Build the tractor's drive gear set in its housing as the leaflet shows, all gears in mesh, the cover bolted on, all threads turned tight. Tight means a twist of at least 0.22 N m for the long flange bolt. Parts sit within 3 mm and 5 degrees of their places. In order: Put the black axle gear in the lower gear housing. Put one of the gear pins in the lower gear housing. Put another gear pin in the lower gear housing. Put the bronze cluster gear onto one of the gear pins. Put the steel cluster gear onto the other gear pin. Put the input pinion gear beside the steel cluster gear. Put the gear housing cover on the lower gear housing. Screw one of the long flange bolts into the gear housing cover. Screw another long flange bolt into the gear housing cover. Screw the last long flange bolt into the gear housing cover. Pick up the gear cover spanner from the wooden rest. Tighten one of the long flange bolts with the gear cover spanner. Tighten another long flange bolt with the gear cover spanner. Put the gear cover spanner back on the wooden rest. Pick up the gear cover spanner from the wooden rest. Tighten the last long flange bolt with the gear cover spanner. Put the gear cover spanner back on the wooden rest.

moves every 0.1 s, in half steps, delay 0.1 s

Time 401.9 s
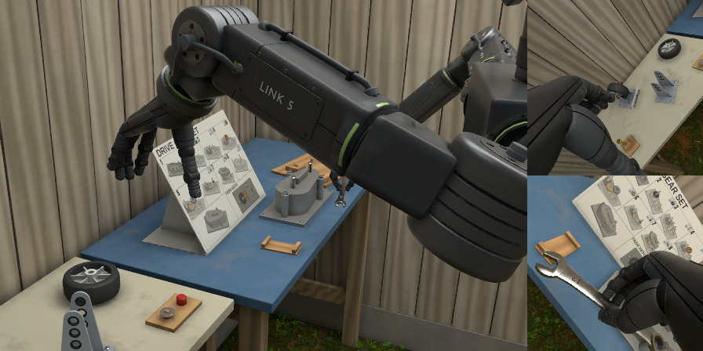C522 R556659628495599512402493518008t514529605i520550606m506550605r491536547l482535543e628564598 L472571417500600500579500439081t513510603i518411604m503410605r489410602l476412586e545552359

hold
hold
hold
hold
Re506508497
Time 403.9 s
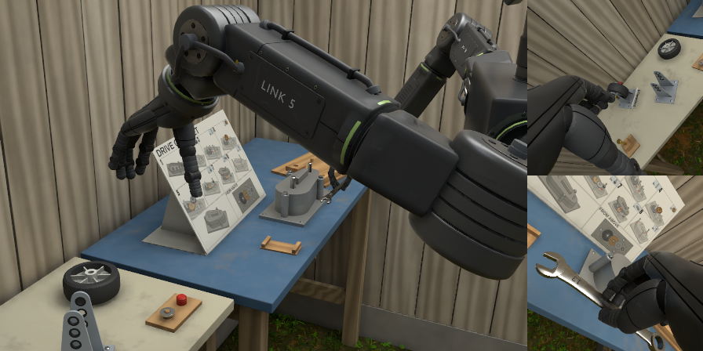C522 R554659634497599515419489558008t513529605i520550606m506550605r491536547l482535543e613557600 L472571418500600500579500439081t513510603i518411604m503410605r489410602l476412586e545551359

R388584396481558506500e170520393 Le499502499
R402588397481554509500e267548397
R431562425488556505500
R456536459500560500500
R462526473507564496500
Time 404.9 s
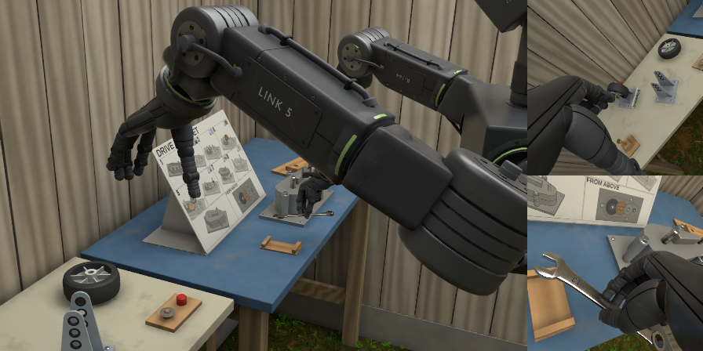C522 R530675619488598483466512593008t513529604i520550606m506550605r491536547l482535543e556561579 L472571418500600500579500439081t513510603i518411604m503410605r489410602l476412586e544556361

R447526459545586469500e553528549 Le504464483
R448522458551586464500t502516494m499492496 Le504456483
R442526455557586459500 Le505450479
R441534454561588455500 Le501458477
R440546455566582450500 Le491476476
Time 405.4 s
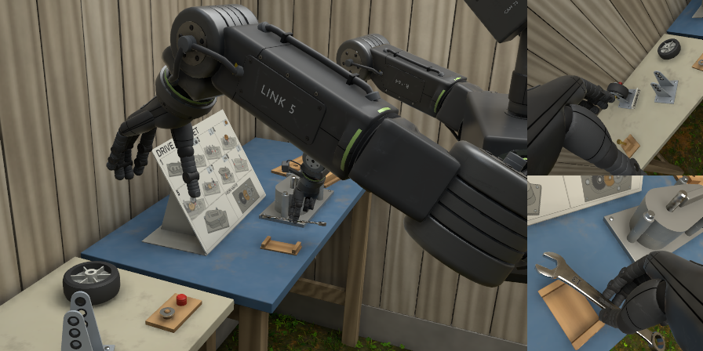C522 R524678616480593468497532595008t513529604i520550606m506550605r491536547l482535543e556565579 L472571418500600500579500439081t513510603i518411604m503410605r489410602l476412586e546555362

R441562459573570447500 Le485484475
R448574467 Le484486477
R450578470582544441500 Le484488477
Le483488475
Le483488475
Le483488475
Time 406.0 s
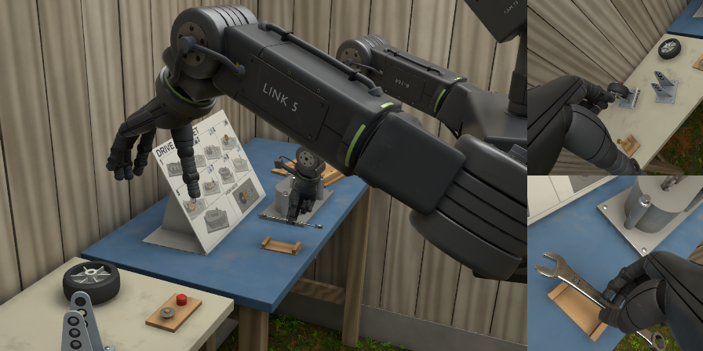C522 R522677614475590464512540591008t513529604i520550606m505550605r491536547l482535543e555565579 L472571418500600500579500439081t513510603i518411604m503410605r489410602l476412586e547553362

Le483488475
Le484488477
Le484488477
Le484488477
Le484488477
R501498499500500500500
hold
hold
hold
R503498500
hold
Rt502516494i498492496m499493497
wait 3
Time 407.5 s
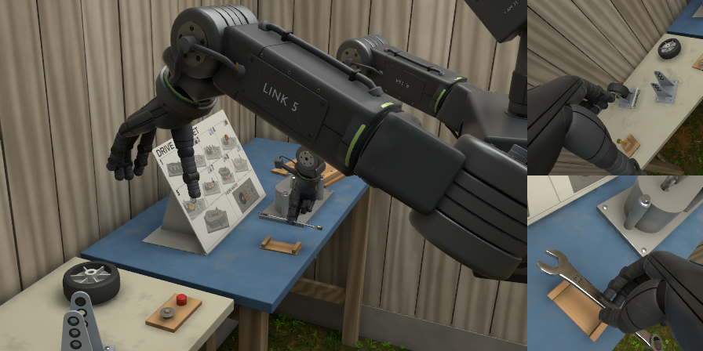C522 R522677614475590464511540591008t513529604i520550605m505550605r491536547l482535543e556565579 L472571418500600500579500439081t513510603i518411604m503410605r489410602l476412586e547553362

R501484499e508488503
R501470499e517476506
R503458500e521468508
R504452499e520464504
R503448497506504495500e520460501
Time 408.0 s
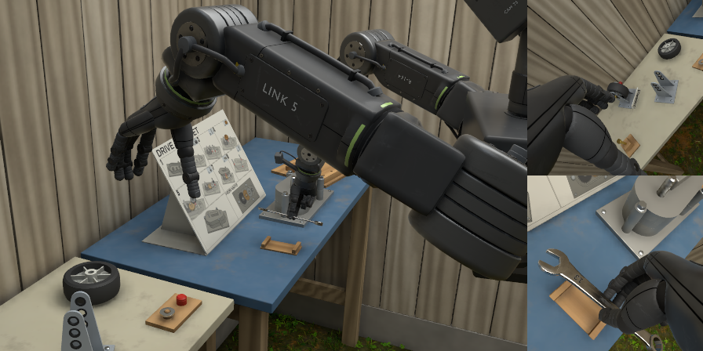C522 R522673614475590464511540591008t513529604i520551605m505550605r491536547l482535543e557562579 L472571418500600500579500439081t513510603i518411604m503410605r489410602l476412586e547553362

R502446496513506491500e520460498
R500444497519510488500e519460497
R499444499522510485500e516464494
R496442498523512484500e513468493
R493444495523512484500e510474493
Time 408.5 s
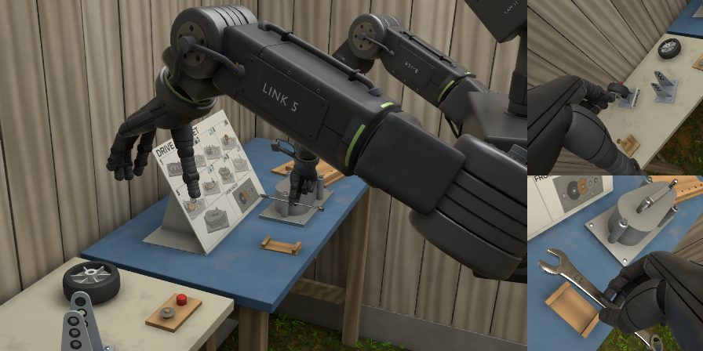C522 R522663613480594473519530593008t513529604i520551605m505550605r491536547l482535543e561553579 L472571418500600500579500439081t513510603i518411604m503410605r489410602l476412586e547553362

R490444495523512484500e509478495
R488446492523510484500e504486496
R483448491523510484500e500490494
R481450488523512484500e496498496
R478454488522512485500t500516494e492502494
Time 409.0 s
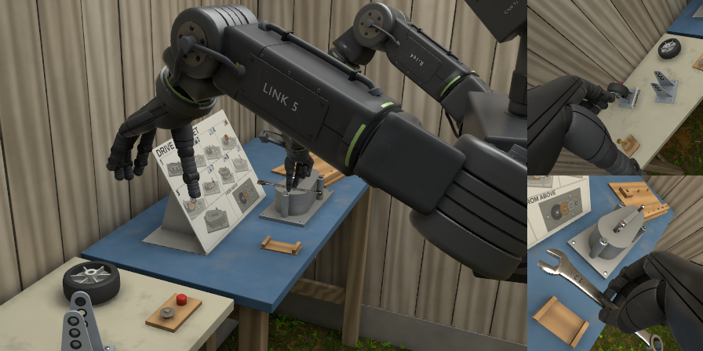C522 R520653613489599490528513595008t513529604i520551605m505550605r491536547l482535543e563548577 L472571418500600500579500439081t513510603i518411604m503410605r489410602l476412586e547553362

R479460486520510487500e490506495
R486472491e492506497
R493484495509504495500e493506498
hold
hold
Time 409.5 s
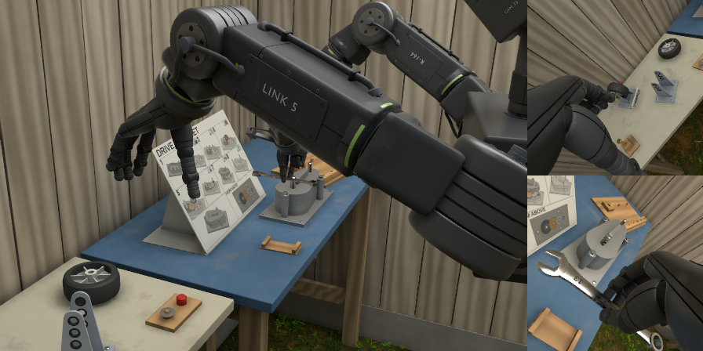C522 R516647611496600501534500594008t512529604i520550605m505550605r491536547l482535543e562548577 L472572417500600500579500439081t513510603i518411604m503410605r489410602l476412586e547553362

hold
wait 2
R501506499e500510500 L503506500e497506503
R501518499e500522500 L503518500e497518503
R503532500e500538500 L503534500e497534503
R503548500e497550500 L503548500e499548501
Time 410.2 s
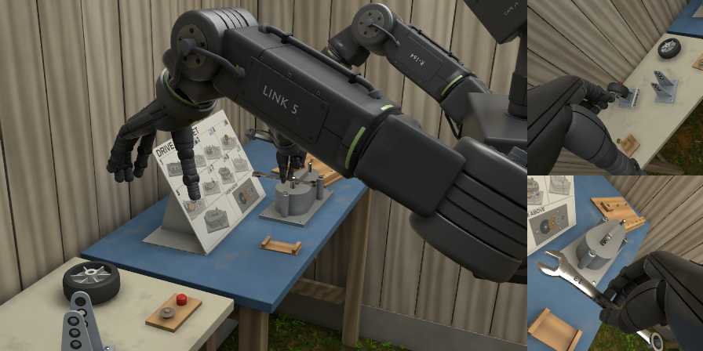C522 R516648611497600502534500594008t512529604i520550605m505550605r491536547l482535543e562550577 L472573418500600500579500439081t513510603i518411604m503410605r489410602l476412586e547554362

R503562500e494562500 L503562500e499558499
R501566499e494564500 L503566500e499562499
R501562499e494564500 L504562499e497560500
R503556500e497560500 L503558497e499558501
R503554500e499558499 L504556499e499556501
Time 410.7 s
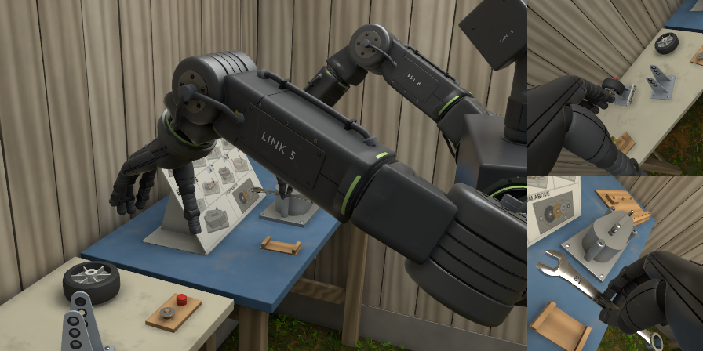C522 R516659611497600502534500594008t512529604i520550605m505550605r491536547l482535543e561561577 L472584418500600500579500439081t513510603i518411604m503410605r489410602l476412586e547565361

R503554500e499558499 L503554500e497556503
R503554500e499558499 L503554500e497556503
R503556500e497560500 L503556500e497556503
R501556499e499558501 L503556500e497556503
R501554499e499558501 L503554500e497554503
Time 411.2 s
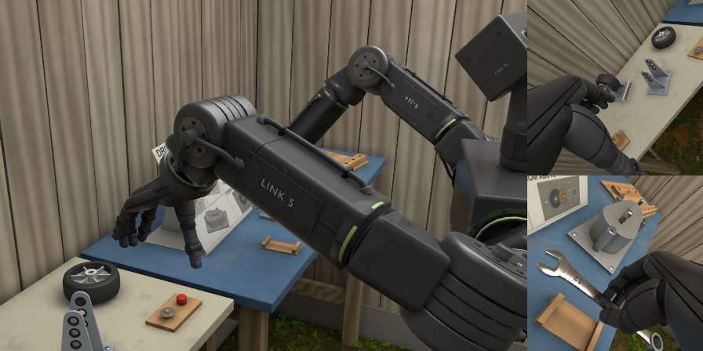C522 R516669611497600502534500594008t512529604i520550605m505550605r491536547l482535543e561572577 L472594417500600500579500439081t513510603i518411604m503410605r489410602l476412586e547576361

R501552499e500556500 L503552500e497554503
R503552500e499556499 L503552500e497554503
R503548500e501554499 L501546499e498552504
R503536500e504544499 L501536499e497542506
hold
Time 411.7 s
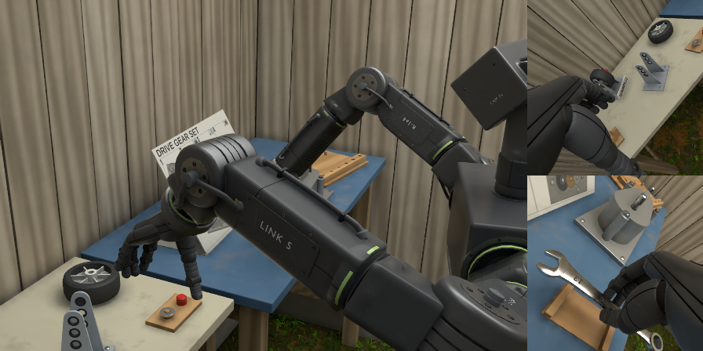C522 R516681611497600502534500594008t512529604i520550605m505550605r491536547l482535543e561583577 L472606418500600500579500439081t513510603i518411604m503410605r489410602l476412586e547587361

L503510500
hold
hold
hold
hold
